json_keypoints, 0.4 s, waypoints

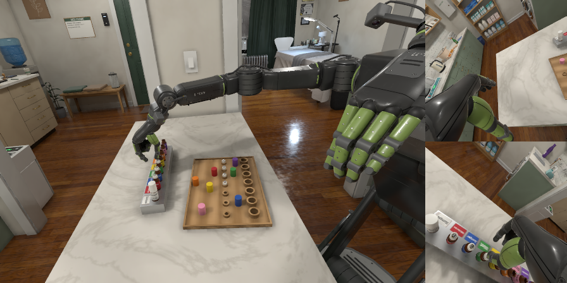R 699 -408 107, -10 4 -99, 95 -31 -10, 12, tips 15 28 124, 15 66 126, 6 44 73, -10 41 66, -22 39 59. L 448 129 335, 0 0 -100, -100 0 0, 96, tips 15 12 123, 21 -106 124, 4 -106 125, -13 -107 122, -28 -104 102. Base. Camera 746 290 511, -33 -81 -48, -91 41 -6
{"right": {"points": [711.1, -412.2, 226.3, 684.3, -403.1, 108.6, 714.4, -412.8, 105.3], "thumb": [14.6, 28.2, 124.3], "index": [15.1, 65.9, 125.6], "middle": [6.4, 44.2, 73.4], "ring": [-9.9, 40.6, 65.7], "little": [-21.7, 39.1, 59.1]}, "left": {"points": [448.8, 129.3, 454.9, 390.3, 129.4, 335.1, 506.3, 129.4, 334.7], "thumb": [15.0, 12.0, 123.1], "index": [21.1, -105.6, 124.2], "middle": [4.0, -106.2, 125.3], "ring": [-12.5, -106.9, 121.5], "little": [-28.1, -104.4, 102.2]}, "base": [0.0, 0.0, 0.000]}

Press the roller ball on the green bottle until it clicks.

{"right": {"points": [708.3, -412.9, 210.8, 682.0, -404.2, 93.0, 711.7, -413.9, 89.8], "thumb": [14.7, 28.6, 124.3], "index": [15.0, 65.6, 125.5], "middle": [6.5, 43.2, 73.8], "ring": [-9.9, 40.5, 65.7], "little": [-21.4, 39.2, 58.7]}, "left": {"points": [447.3, 130.0, 455.5, 388.9, 130.0, 335.7, 504.9, 130.1, 335.3]}, "base": [-0.1, -0.1, 0.000]}
